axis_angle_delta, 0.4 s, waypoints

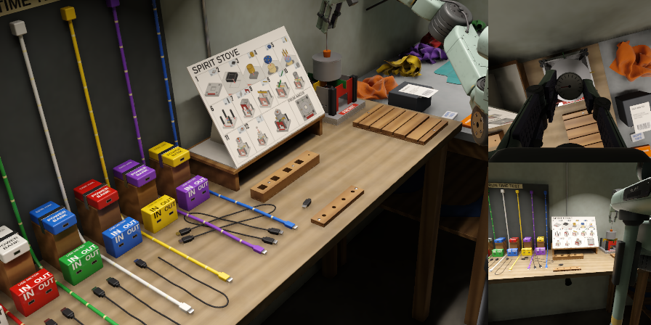R 867 -49 1169, 36 -4 -93, -8 -100 1, 34. Base. Camera -417 1284 1703, 70 -52 -49, -63 -78 -8

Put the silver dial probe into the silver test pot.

position: 0.0 0.0 -2.1; rotation: 0.97 0.22 -0.06 0.1; gripper: 2.6
base: 0.0 0.0 0.0
